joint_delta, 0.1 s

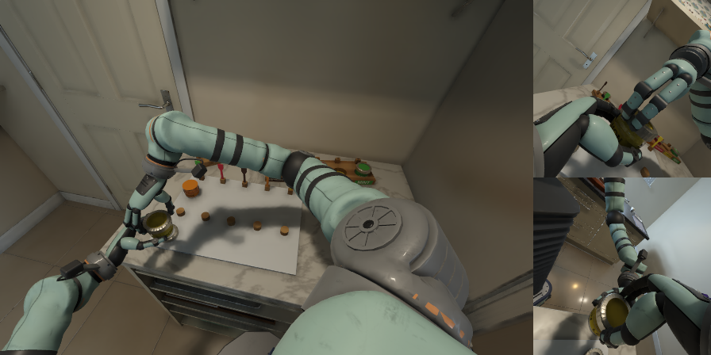R joints 51 46 -32 103 121 -100 -5, 439 -121 183, 0 -1 -100, 0 100 -1, 52, tips 12 7 104, 18 71 105, 3 71 105. L joints 38 14 -40 78 126 -44 21, 439 -123 148, -50 -87 -3, -87 50 0, 43, tips 12 -12 104, 18 -68 105, 4 -67 105. Torso joints 331. Base. Head -48 41. Camera 74 -64 587, 48 -56 -68, -74 -67 3

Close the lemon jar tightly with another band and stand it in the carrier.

R465536500609311589766485t501523497i499485499m502493499 L500500501499501500500485t502478496i499514498m500509498 B500500500
